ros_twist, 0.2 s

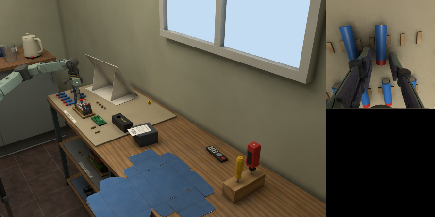R 770 -163 34, 0 0 -100, -40 -92 0, 30. Base. Camera -481 -1953 980, 69 56 -45, 62 -79 -3

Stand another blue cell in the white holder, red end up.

twist: {linear: {x: 0.000, y: 0.000, z: 0.000}, angular: {x: 0.00, y: 0.00, z: 0.00}}
gripper: {position: 0.009}
cmd_vel: {linear: {x: 0.000, y: 0.000}, angular: {z: 0.00}}
